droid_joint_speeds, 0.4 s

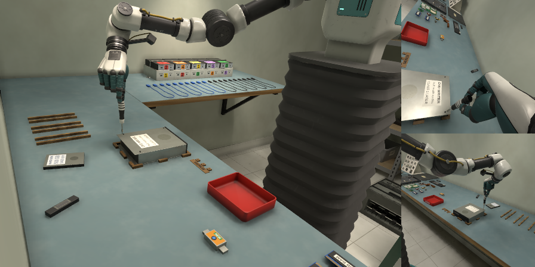R joints 47 31 47 60 -85 -70, 565 -416 961, 1 8 -100, 64 77 7, 3, tips 18 34 124, 16 61 126, 6 43 66, -9 41 59, -20 38 54. Torso joints 456. Base. Camera 978 338 1226, -66 -64 -40, -72 68 9

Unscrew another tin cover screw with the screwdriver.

[-0.49, 0.09, 0.78, -0.04, 0.33, 0.90, 1.00, 0.000, 0.000, 0.000, 0.000, 0.000, 0.000, 0.000, 0.000, 0.000, 0.000, 0.000, 0.000, 0.000, 0.000, 0.000, 0.000, 0.000, 0.000, 0.000]
